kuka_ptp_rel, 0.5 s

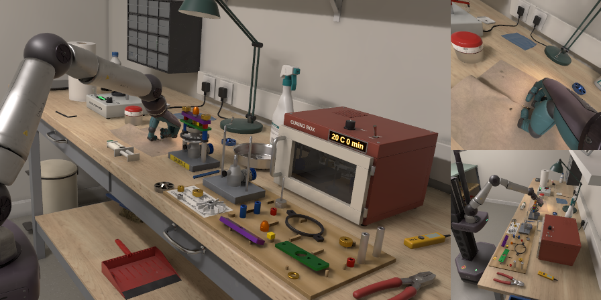R joints -40 45 -20 65 30 34 2, 653 380 -3, -7 26 -96, 97 25 0, 8, tips 17 31 106, 18 64 108, 6 44 74, -10 40 66, -22 39 59. Torso joints 521. Base. Camera -73 -907 456, 58 75 -31, 80 -59 7

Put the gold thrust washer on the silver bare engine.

PTP_REL {A1 -0.16, A2 -0.68, A3 -0.50, A4 -0.91, A5 -0.57, A6 1.58, A7 0.76}
GRIP(8.0)
